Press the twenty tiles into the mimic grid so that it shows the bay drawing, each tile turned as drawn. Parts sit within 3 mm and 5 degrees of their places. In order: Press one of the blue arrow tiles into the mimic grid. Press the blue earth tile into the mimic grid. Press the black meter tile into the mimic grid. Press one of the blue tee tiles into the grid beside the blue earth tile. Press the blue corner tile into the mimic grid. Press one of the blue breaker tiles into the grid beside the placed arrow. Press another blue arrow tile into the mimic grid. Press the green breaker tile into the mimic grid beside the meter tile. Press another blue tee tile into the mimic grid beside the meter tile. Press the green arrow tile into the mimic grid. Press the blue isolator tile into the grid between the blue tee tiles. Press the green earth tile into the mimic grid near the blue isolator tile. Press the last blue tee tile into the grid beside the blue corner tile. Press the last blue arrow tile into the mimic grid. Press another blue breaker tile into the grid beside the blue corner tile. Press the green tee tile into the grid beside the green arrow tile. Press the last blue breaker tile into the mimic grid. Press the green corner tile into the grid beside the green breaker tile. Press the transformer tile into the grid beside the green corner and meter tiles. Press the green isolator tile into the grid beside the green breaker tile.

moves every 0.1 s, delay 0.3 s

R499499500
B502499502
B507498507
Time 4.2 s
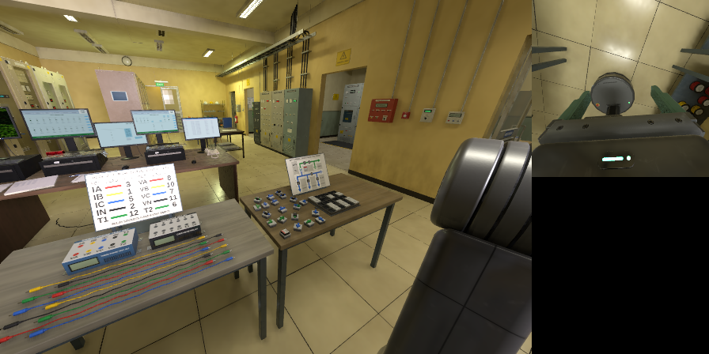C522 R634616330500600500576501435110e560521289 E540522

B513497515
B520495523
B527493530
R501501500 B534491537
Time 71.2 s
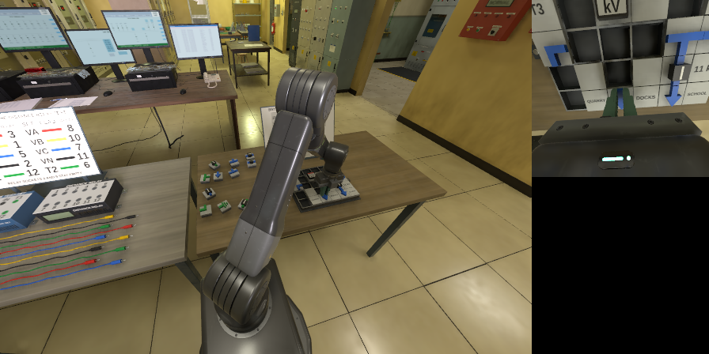C544 R567661389500600500597500526009e521535344 E484543

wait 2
R500493500
R499485500
R495477499
R489474497500502500520
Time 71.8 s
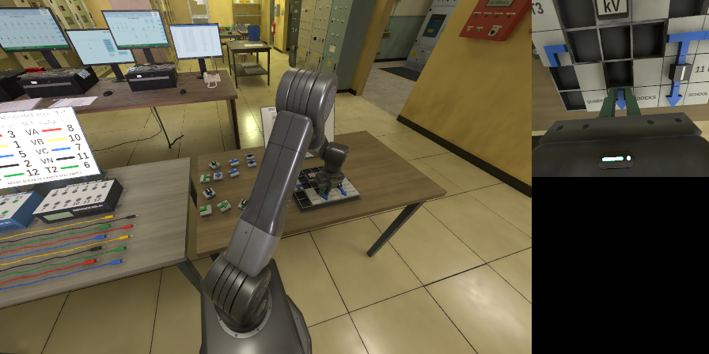C544 R567661389500600500597500526017e521535344 E484543

R475479495500505500500
R459486494500508500500
R445493492500511500500
R437497491500513500500
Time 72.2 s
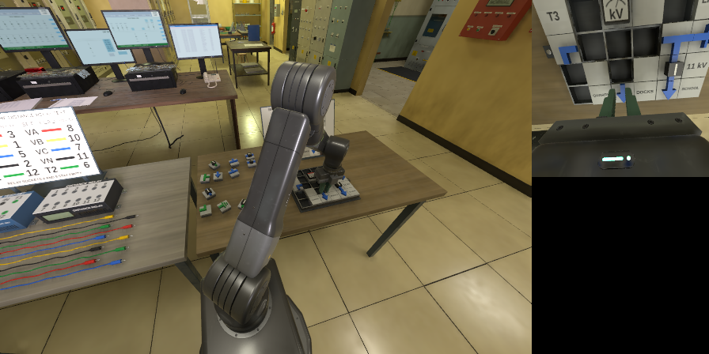C544 R565653389500600500597500525017e517531340 E484543

R432499490500514500500
R431499490500515500500
R431500490500515500500
R432500490500514501500
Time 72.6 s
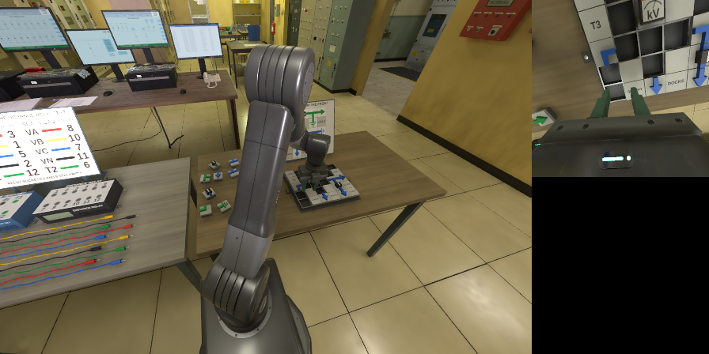C544 R547650386500600500599500513037e505524334 E484543

R431499491501514501500
R431500491501514501500
R433502490500514501500
R438505491500513501500
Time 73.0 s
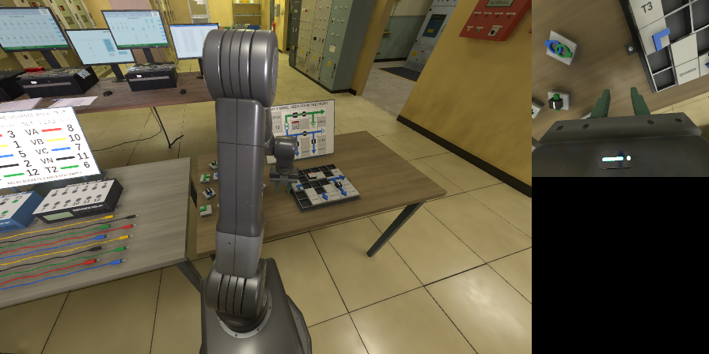C544 R515650381501600500599499489037e491519328 E484543

R449508493500510501500
R462510495500508501500
R479510498
R491507499500502501500
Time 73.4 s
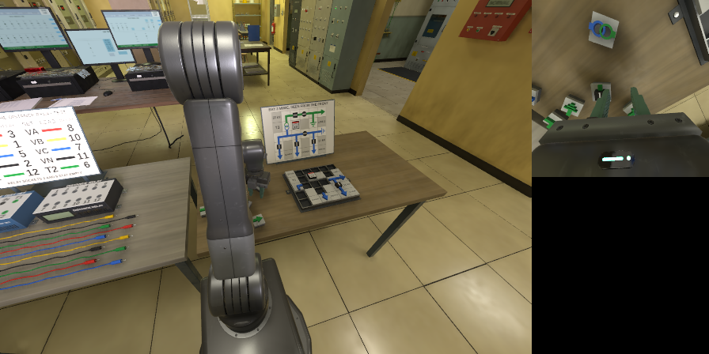C544 R490650378501600500596499471037e479517323 E484543

hold
R500501499
hold
hold
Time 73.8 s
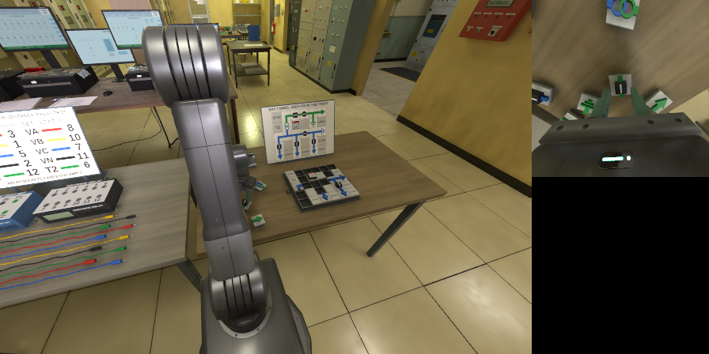C544 R477654376501600500592499462037e474518325 E484543

hold
hold
hold
R501500500
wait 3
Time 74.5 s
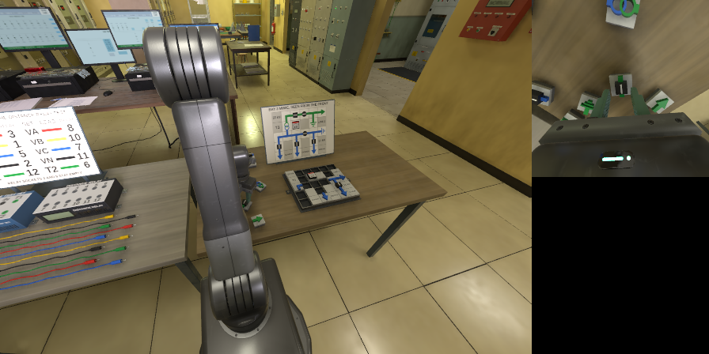C544 R476655376500600500592500461037e474519326 E484543

R500504499
R500509499
R501513499
R501513499
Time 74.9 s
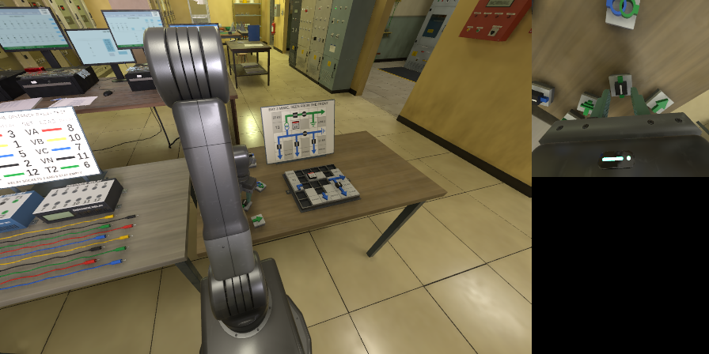C544 R477655376500600500592500461037e474519326 E484543

R500510499
R500507499500500500463
hold
hold
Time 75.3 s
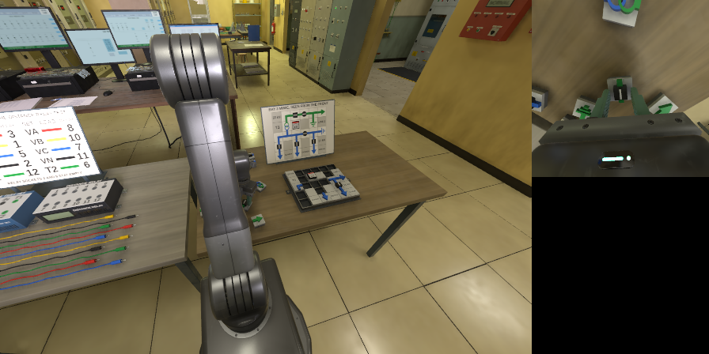C544 R477661376500600500592500461037e472521330 E484543

hold
R500498500
R500492500
R501484500
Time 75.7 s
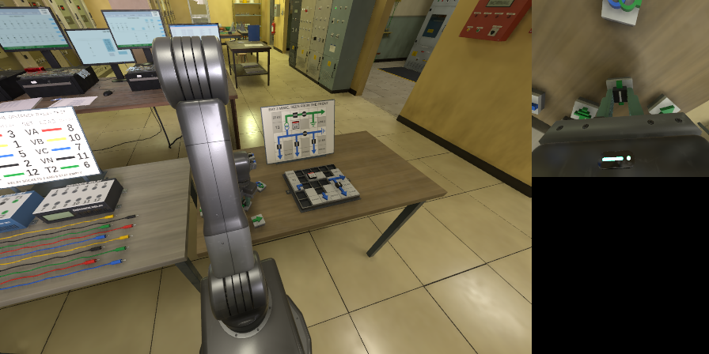C544 R477662376500600500592500461023e472522332 E484543

R505474502500502500500
R511469506500504500500
R524472515500508500500
R537479525500512500500
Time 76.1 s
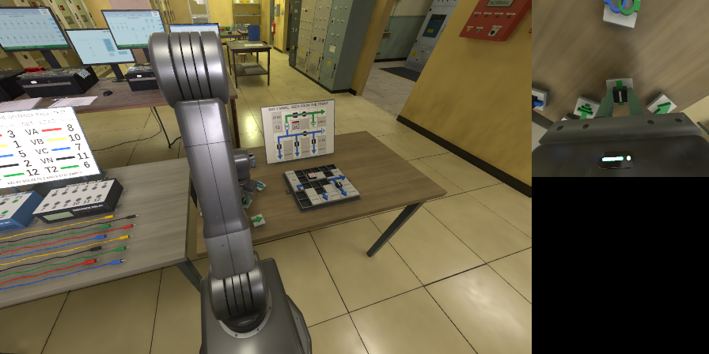C544 R477659376500600500592500461023e473520329 E484543

R548488534500516500500
R555496538500518499500
R558500539500519499500
R559500540501519499500
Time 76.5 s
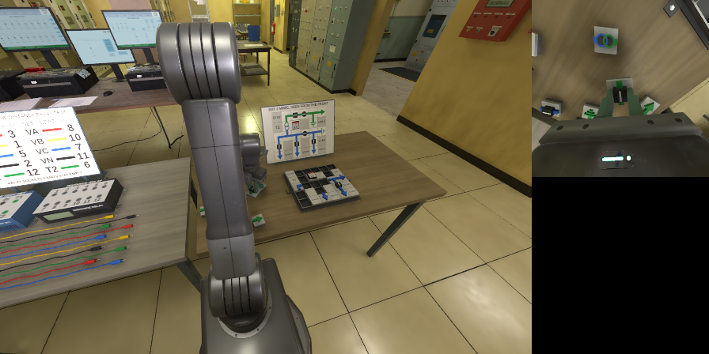C544 R489647385499600500586501449023e479517324 E484543

R559500540501520499500
R558500540500520499500
R558500540500519500500
R558500540501519500500
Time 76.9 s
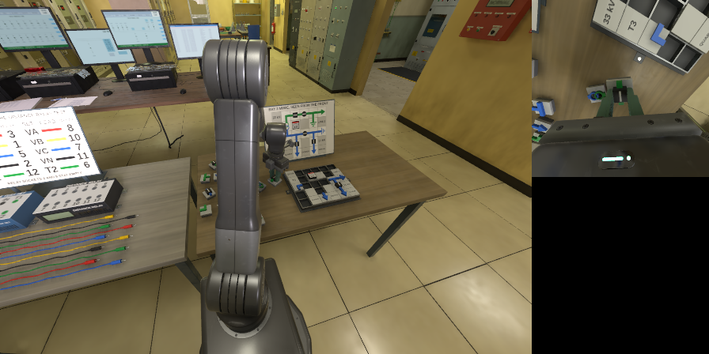C544 R513646402500600500568500427023e489523336 E484543

R557502539501519499500
R553504537501518499500
R543508529501514499500
R531509520500510499500
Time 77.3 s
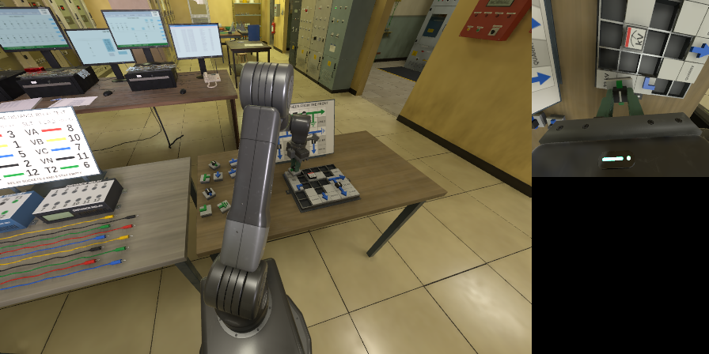C544 R538647419499600500545500411023e501534350 E484543

R516508511500506499500
R506506505
R501502501501501500500
hold
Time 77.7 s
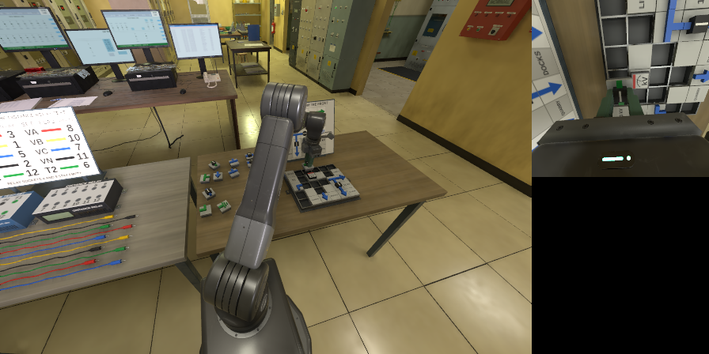C544 R554650431500600499527500404023e511546360 E484543

hold
hold
hold
hold
R498499499
